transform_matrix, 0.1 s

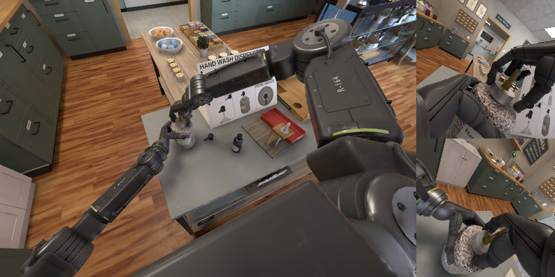R 556 -115 1001, -2 -1 -100, 79 61 -2, 48, tips 13 9 105, 20 69 105, 5 69 105, -8 35 55, -18 33 50. L 560 -108 958, 20 -94 -26, -98 -21 0, 81, tips 13 14 101, 17 -89 103, 3 -89 104, -11 -87 103, -24 -87 87. Base. Head -25 54. Camera 120 -31 1481, 53 -25 -81, -42 -91 0
right matrix: -0.607 0.795 -0.017 0.556 0.795 0.607 -0.015 -0.115 -0.002 -0.022 -1.000 1.001; gripper: 0.048; thumb: 0.013 0.009 0.105; index: 0.020 0.069 0.105; middle: 0.005 0.069 0.105; ring: -0.008 0.035 0.055; little: -0.018 0.033 0.050
left matrix: 0.050 -0.978 0.201 0.560 -0.254 -0.207 -0.945 -0.108 0.966 -0.004 -0.259 0.958; gripper: 0.081; thumb: 0.013 0.014 0.101; index: 0.017 -0.089 0.103; middle: 0.003 -0.089 0.104; ring: -0.011 -0.087 0.103; little: -0.024 -0.087 0.087
base: 0.000 0.000 0.000
head: -0.435 0.943

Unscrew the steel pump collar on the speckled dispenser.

right matrix: -0.102 0.995 0.001 0.559 0.995 0.102 -0.001 -0.115 -0.002 0.001 -1.000 1.002; thumb: 0.012 0.009 0.105; index: 0.020 0.070 0.105; ring: -0.008 0.034 0.056
left matrix: 0.054 -0.978 0.200 0.561 -0.255 -0.207 -0.945 -0.108 0.965 0.000 -0.261 0.957; gripper: 0.076; thumb: 0.014 0.009 0.102; index: 0.017 -0.082 0.105; middle: 0.003 -0.087 0.105; ring: -0.011 -0.085 0.103; little: -0.024 -0.087 0.086
